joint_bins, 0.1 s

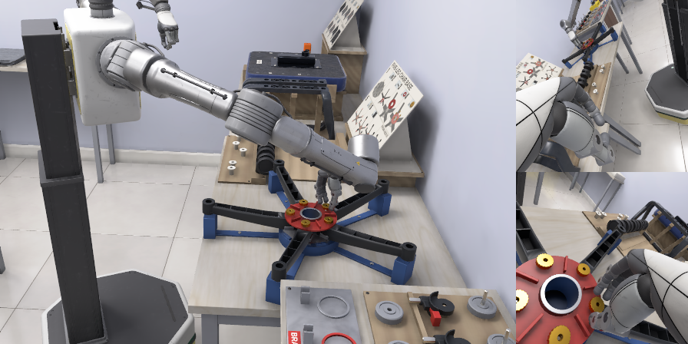R joints 55 74 -86 65 -36 67 67, 572 -447 884, 0 0 -100, -4 100 0, 27, tips 15 29 135, 26 72 136, 6 73 135, -11 45 64. L joints 78 119 -89 103 145 -77 -90, 365 578 1093, 0 0 -100, -17 99 0, 4, tips 17 -36 122, 19 -66 124, 7 -47 80, -11 -43 71. Torso joints 762. Base. Camera -117 -1516 1620, 36 81 -46, 92 -38 4

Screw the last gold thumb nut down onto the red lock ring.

136 117 123 112 115 154 97 67 128 128 128 128 128 128 128 128 128 128 128 130 128 128 128 128 128 128 128 9 128 128 128 128 128 128 128 128 128 128 128 128 128 128 128 128
